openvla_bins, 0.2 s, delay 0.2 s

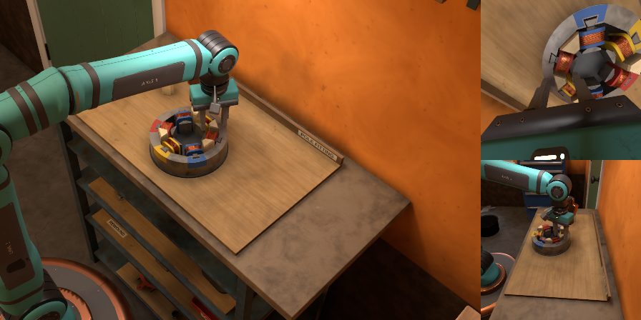R -68 -93 1540, -5 65 76, -96 17 -21, 44. Camera 1197, 5 -65 -76

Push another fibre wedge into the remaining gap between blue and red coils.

113 109 139 128 127 127 116
